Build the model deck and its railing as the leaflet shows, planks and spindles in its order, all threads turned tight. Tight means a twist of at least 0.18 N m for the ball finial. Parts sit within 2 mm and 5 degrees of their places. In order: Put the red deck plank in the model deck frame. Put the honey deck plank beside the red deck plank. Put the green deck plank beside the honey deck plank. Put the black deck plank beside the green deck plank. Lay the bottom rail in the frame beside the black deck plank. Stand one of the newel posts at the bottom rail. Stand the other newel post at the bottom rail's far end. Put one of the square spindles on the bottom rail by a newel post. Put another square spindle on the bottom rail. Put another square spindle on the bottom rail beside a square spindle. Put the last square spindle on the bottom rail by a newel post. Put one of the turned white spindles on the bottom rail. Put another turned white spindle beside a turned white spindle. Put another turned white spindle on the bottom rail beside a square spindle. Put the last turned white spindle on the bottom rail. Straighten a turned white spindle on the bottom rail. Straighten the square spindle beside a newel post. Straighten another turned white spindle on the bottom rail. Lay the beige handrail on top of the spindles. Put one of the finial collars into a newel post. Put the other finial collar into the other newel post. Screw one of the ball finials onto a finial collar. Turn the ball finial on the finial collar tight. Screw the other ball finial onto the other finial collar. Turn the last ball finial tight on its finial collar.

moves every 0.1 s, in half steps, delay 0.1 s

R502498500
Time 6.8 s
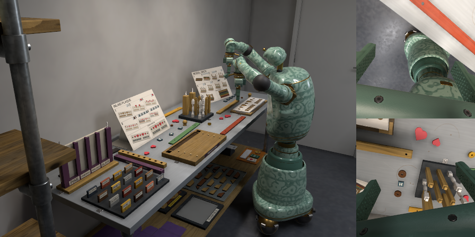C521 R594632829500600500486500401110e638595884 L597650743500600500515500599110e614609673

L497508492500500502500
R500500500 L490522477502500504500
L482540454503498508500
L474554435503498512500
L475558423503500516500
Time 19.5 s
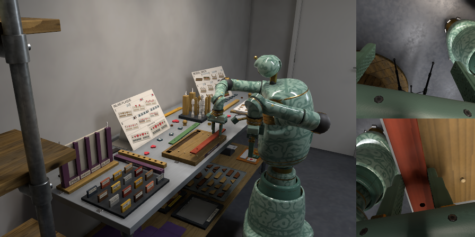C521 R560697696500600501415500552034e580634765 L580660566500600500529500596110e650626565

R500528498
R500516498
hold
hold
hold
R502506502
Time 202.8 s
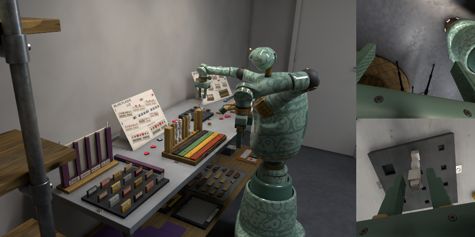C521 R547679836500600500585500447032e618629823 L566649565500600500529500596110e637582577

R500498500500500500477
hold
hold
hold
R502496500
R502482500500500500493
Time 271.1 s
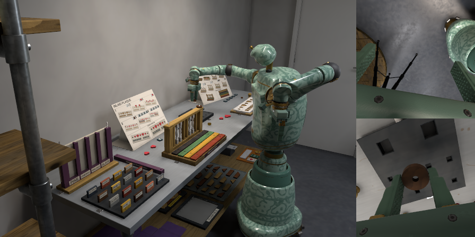C521 R530681824500600501562499579037e599628850 L611649583500600500503500600110e676581614

R484458404498478500500
R486460406498478500500
R486460404500478500500
R486460404500478500500
R486458406500478500500
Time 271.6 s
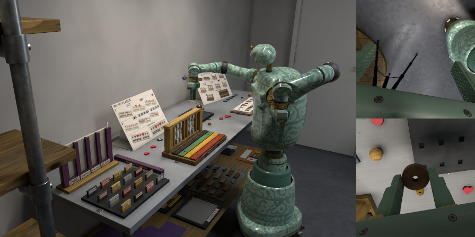C521 R527670797500600501544500590037e587621840 L610649583500600500503500600110e676581614

R486458404498480500500
R486460404498480500500
R484460406500478500500
R486460406500478500500
R486460404500478502500
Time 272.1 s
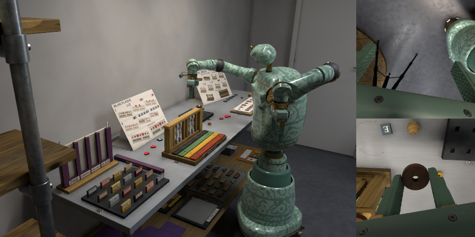C521 R523659771500600501525499597037e575614824 L610649583500600500503500600110e676581614

R486458404498478502500
R486460408498480500500
R488464415500482500500
R490472433500484502500
R494480455500490502500
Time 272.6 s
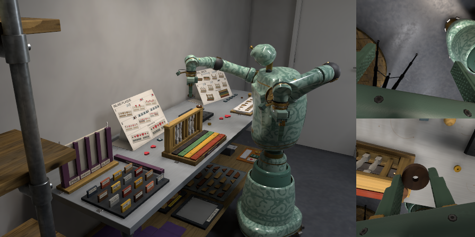C521 R520648746500600501506499600037e568606801 L610649583500600500503500600110e676581614

R498490480
R501496494
hold
hold
B501502500
R500500502500498500500 B503508500
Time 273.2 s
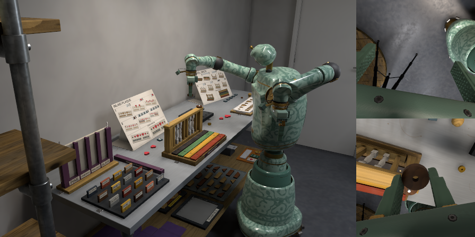C521 R520646742500600500503500600037e567605795 L610649583500600500503500600110e676581614

B505517500
R498500496500500500500 B508527500
B511536500
B513543500
B515549499
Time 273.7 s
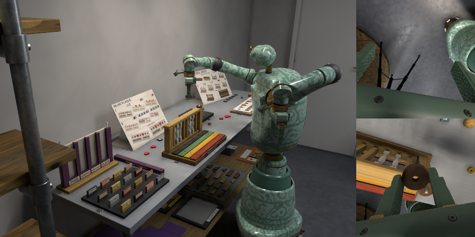C521 R516646731500600500502500600037e563605784 L607648572499600500503500600110e673581603

B516554499
B517559500
B518561500
B519561499
B519561499
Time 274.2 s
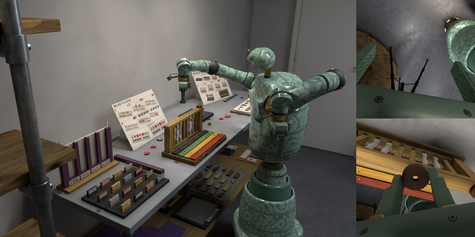C521 R506646701500600500503500600037e554605754 L597649542500600500503500600110e663581573

B518559499
B517554500
R504498502 B515550500
B513544500
B511535500
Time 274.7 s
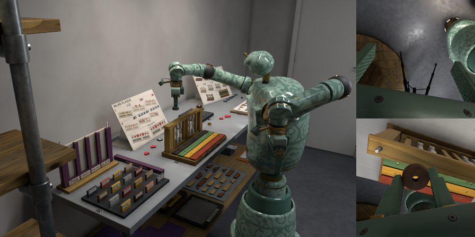C521 R496647670500600500503500600037e543605724 L586649511500600500503500600110e652581542

B508527500
B505519499
B503509499
hold
hold
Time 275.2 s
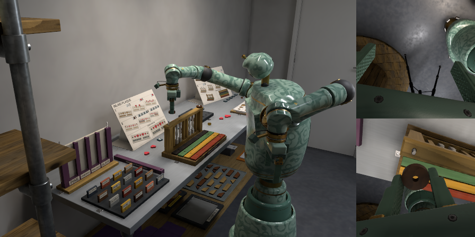C521 R492646657500600500503500600037e539605711 L581649498500600501504500600110e647581529

hold
hold
hold
hold
R502514502
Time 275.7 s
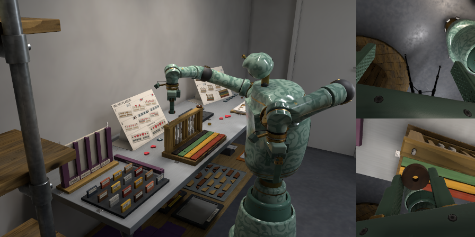C521 R492647658500600500503500600037e539605711 L581649499500600500504500600110e647581529

R504528500
R504534500
R502528502
R502516502
hold
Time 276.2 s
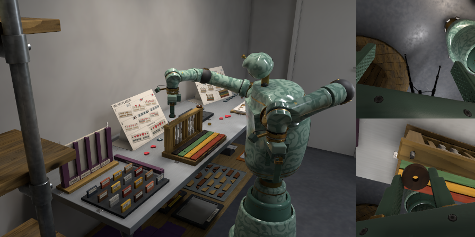C521 R492653658500600500503500600037e538609713 L581649499500600500504500600110e647581529

hold
hold
R486508499
R474516500
R476522500502500500500
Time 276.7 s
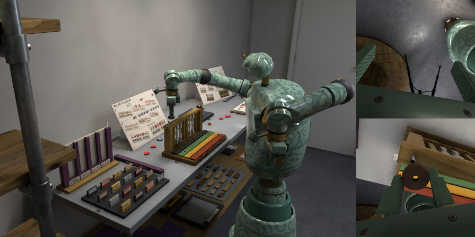C521 R490655658500600500503500600037e538609712 L581649499500600500504500600110e647581529

R486522501
R494520499
R498514500
R500506500
hold
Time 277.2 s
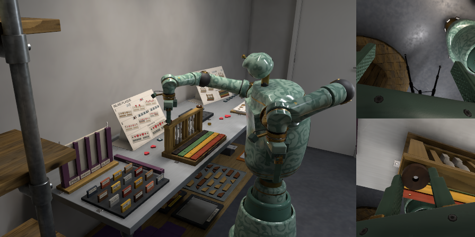C521 R487660658500600501503499600037e537612710 L581649499500600500504500600110e647581529

hold
hold
R502508500
R502514500
R500516500
R500512500
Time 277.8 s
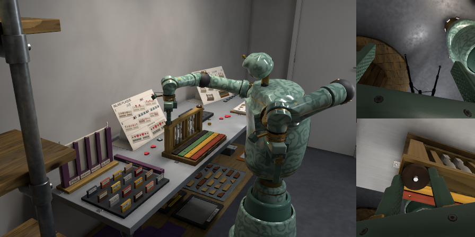C521 R487662658500600501503499600037e537614710 L581649499500600500504500600110e647581529

R502506500
hold
hold
hold
R500500500500500500511
hold
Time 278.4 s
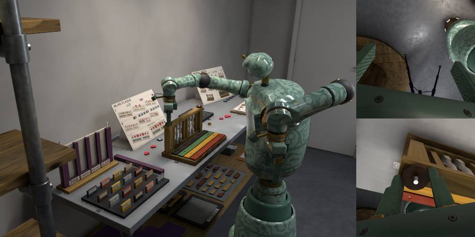C521 R487664658500600501503499600037e537615710 L581649499500600500504500600110e647581529

hold
hold
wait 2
R502478500
R502456504500498500500
R506438523500494500500
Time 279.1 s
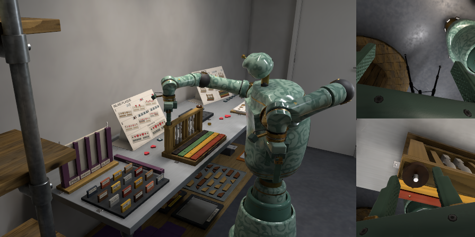C521 R487661658500600501503499600048e537614710 L581649499500600500504500600110e647581529

R512434547500490500504
R517456574500488500500
R522486594500488500500
R523506602500488498500
R525514603500488498500
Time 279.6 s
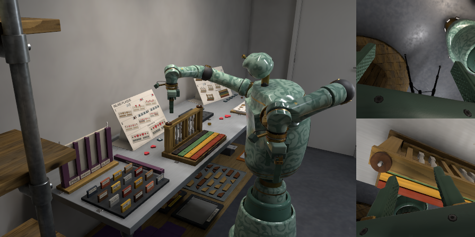C521 R491650676499600500493499600052e542606723 L581649499500600500504500600110e647581529

R525518601500488498500
R525522601500488498500
R525524599500490500500
R523526598500490500500
R523528598500490498500
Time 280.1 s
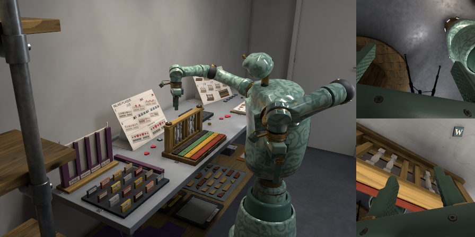C521 R497656704499600500482500598052e553609745 L581649499500600500504500600110e647581529

R523530598502490498500
R523532598502490500500
R524530596500490500500
R526532597500490498500
R524534596502490500500
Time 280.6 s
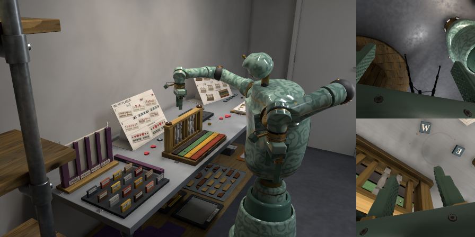C521 R502665731499600500472500596052e567614760 L581649499500600500504500600110e647581529

R524536594502490500500
R524538594500490500500
R524540592500490500500
R522542590500490500500
R522548590502490500500
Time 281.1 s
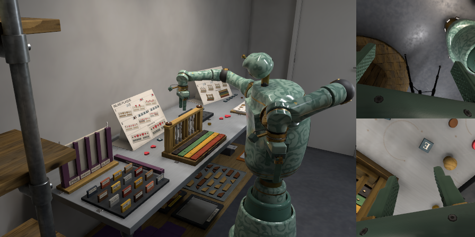C521 R508676757499600500463500593052e579620769 L581649499500600500504500600110e647581529

R520554586502490500500
R519562576500488500500
R517568562500488500500
R509560537502492500500
R503544514
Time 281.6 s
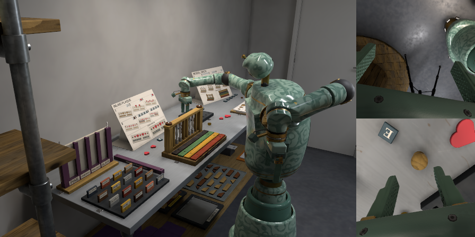C521 R512692777500600500453500588052e584626771 L581649499500600500504500600110e647581529

R500522502
R500506500
hold
hold
R500514498
R500530498
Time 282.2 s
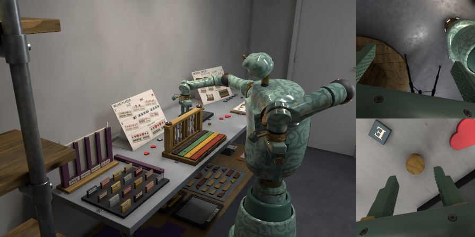C521 R512697778500600500453499588052e583628771 L581649499500600500504500600110e647581529

R500546500
R502554500
R502546500
R500530500
R500514500
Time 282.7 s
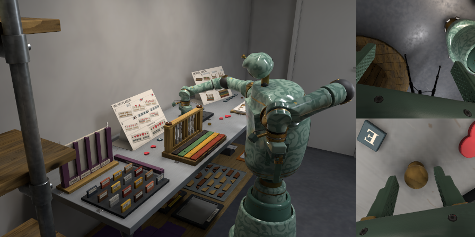C521 R512709778500600500453500588052e581632770 L581649499500600500504500600110e647581529

hold
hold
R502498500500500500473
hold
hold
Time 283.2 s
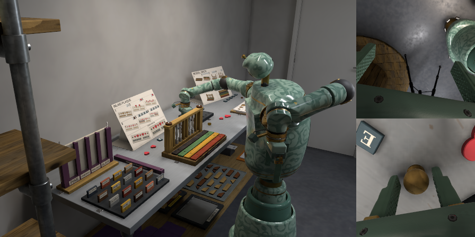C521 R512710778500600500453499588031e581633770 L581649499500600500504500600110e647581529

hold
R500496500500500500493
R500480500
R500462500
R500454500
R500456500
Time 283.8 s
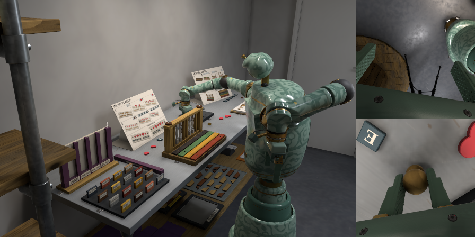C521 R512706778500600500453499588031e582632771 L581649499500600500504500600110e647581529

R500474500
hold
hold
R496490480500498500500
R490476455
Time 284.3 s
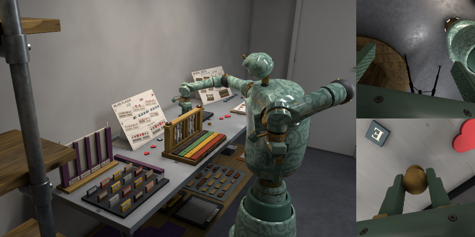C521 R512700778500600500453500588031e583630771 L581649499500600500504500600110e647581529

R484464430500492500500
R480456414498486500500
R476450406498478500500
R478448404500472500500
R478446406500468500500e464468481
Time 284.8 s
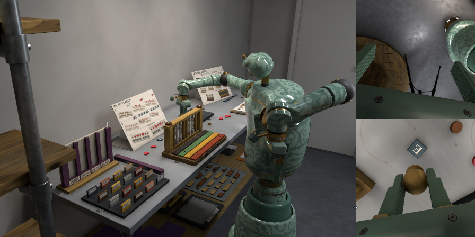C521 R508691759499600500443499582031e580626770 L581649499500600500504500600110e647581529

R478444406500464500500e458464476
R478444406500458500500e458472474
R478446408498454498500e456474470
R478444408498450498500
R478442406500446500500
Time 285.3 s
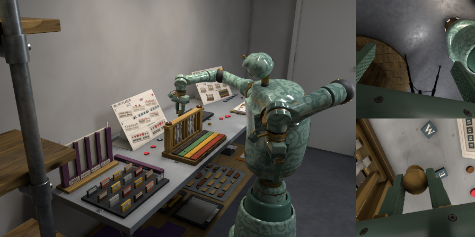C521 R503676733499600501417499556031e569618763 L581649499500600500504500600110e647581529

R478442408500444500500
R478442410500442500500
R478442410500440500500
R480442408500438500500
R480442408500436500500
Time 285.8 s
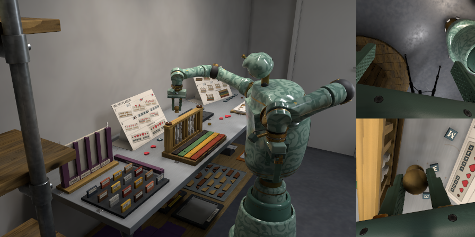C521 R497660708499600501400499505031e557608749 L581649499500600500504500600110e647581529

R478442408500434500500
R476444408500432500500
R478448406500432500500
R478452404500430500500
R478460404500430500500
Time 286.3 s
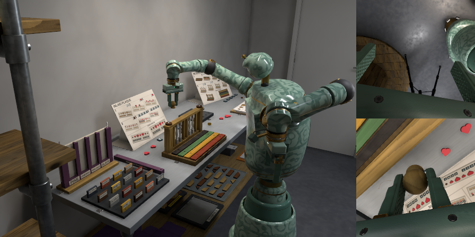C521 R492645682499600501417500444031e547597728 L581649499500600500504500600110e647581529

R476480404500428500500
R480502412502434500500
R487524445500458502500
R494536479500484502500
R500526500
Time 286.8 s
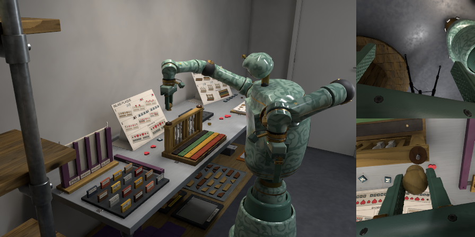C521 R487642658499600502461501408031e542596705 L581649498500600500504500600110e647581529

hold
hold
R500500500
R500502502
R500512502498500500500
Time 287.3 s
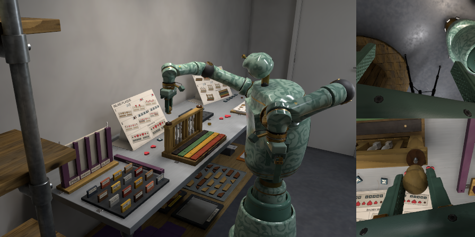C521 R487645658499600501462501407031e541598705 L581649499500600500504500600110e647581529

R500524500
R500538498498500500500
R500544498
R500538500498500500500
R500524502
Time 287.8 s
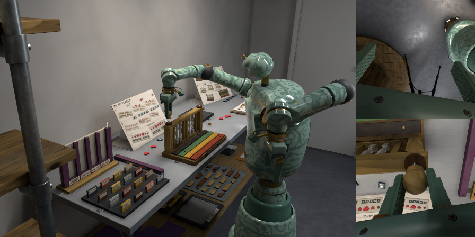C521 R487653658499600500462500407031e540602707 L581649499500600500504500600110e647581529

hold
R502502500
hold
hold
R500504500
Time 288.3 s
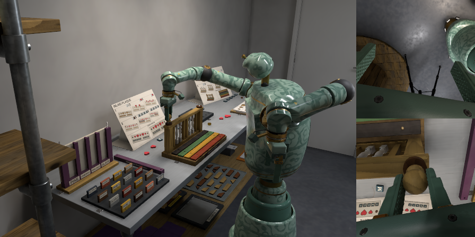C521 R487656658499600499462499407031e539604709 L581649499500600500504500600110e647581529

R500510500
R500512500
R500510500
R502508500
hold
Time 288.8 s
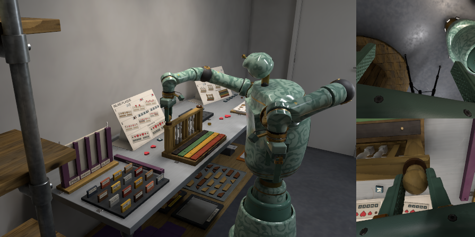C521 R487658658499600499462499407031e539605709 L581649499499600500504500600110e647581529

R500508500
hold
R500508500500508500500
R500508500498546500500
R500508500498590500500
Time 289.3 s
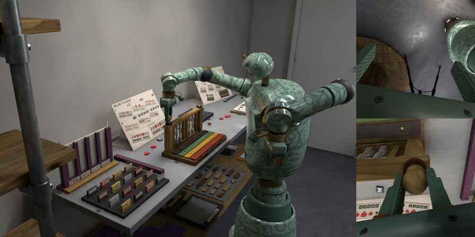C521 R487658658499600499460499408031e539605709 L581649499500600500504500600110e647581529

R500508500498610500500
R500508498498614500500
R500508498498614500500
R500508500496614500500
R500508500496614500500e495518508
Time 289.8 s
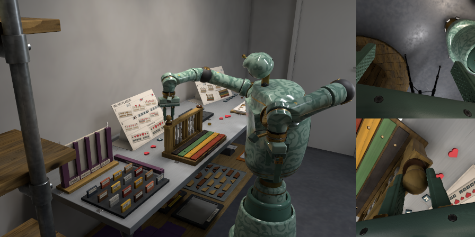C521 R487658658499600500402499481031e538606709 L581649499500600500504500600110e647581529

R500508500498614500500e495520506
R500508500498612500500
R500508500498614500500
R500508500498614500500
R500508498496614500500
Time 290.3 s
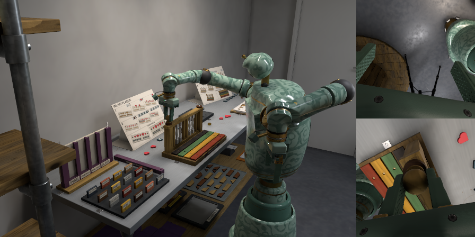C521 R487658658498600500437499577031e538609710 L582649499499600500504500600110e647581529

R500508498496614500500
R500506500496614498500
R500506500496614498500
R500506498498614500500
R500506498498616500500e494522497
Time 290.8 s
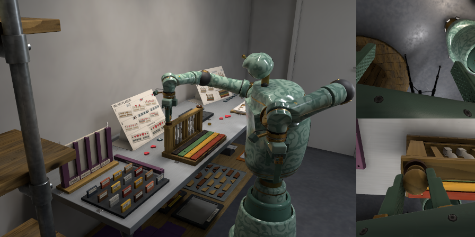C521 R487658658498600500537501593031e537612710 L581649499500600500504500600110e647581529

R498506500496614500500
R498506500496614500500
R500506500498614500500
R500506500498614502500
R500506500498614502500
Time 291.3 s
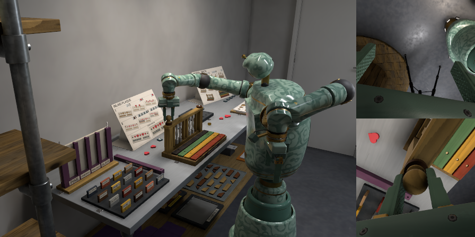C521 R487658658499600500599501511031e536616710 L581649499499600500504500600110e647581529

R500506500498614500500
R500506498498614500500e496528496
R500506498498614500500
R500506500496606500500
R500506500496566500500
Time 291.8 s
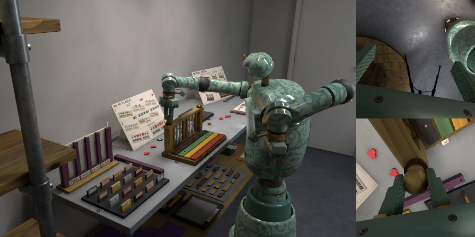C521 R487658658499600500557501418031e536621709 L581649499499600500504500600110e647581529

hold
hold
hold
R500506498498500498510
R500506498498500498509
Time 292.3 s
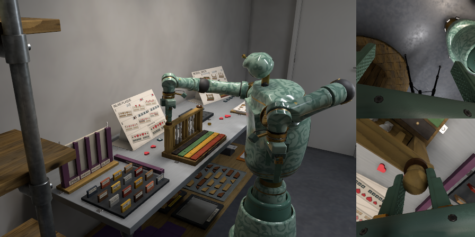C521 R487658658499600500531500405031e535622709 L581649499500600500504500600110e647581529

hold
hold
R502498500500476502500
R500498500502432502500
R500498502502404500500
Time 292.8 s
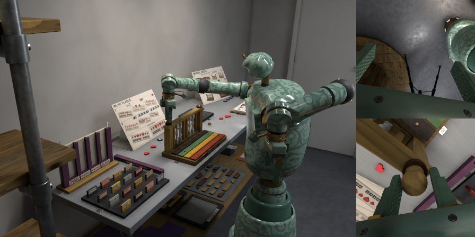C521 R487659658499600499538500407040e535622709 L581649499500600500504500600110e647581529

R500498502502394500500
R502500500500392500500
R502498500500392500500
R500498500502392500500
R500498500502394500500
